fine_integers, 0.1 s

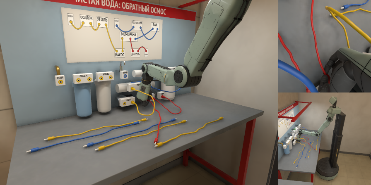R 648 -283 51, 29 -69 -67, 8 71 -70, 0, tips 23 44 127, 26 66 129, 8 52 81, -13 49 72. Base. Camera -41 609 396, 64 -73 -24, -76 -65 -1
64828,-28282,5106,-546,26274,-10873,0,2315,4388,12731,2587,6622,12898,825,5200,8137,-1326,4943,7229,0,0,0

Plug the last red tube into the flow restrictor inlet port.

63919,-27309,5892,-548,26289,-10884,1187,2215,3388,13031,2387,7922,13098,825,5300,8937,-1326,4844,7929,12,0,-3
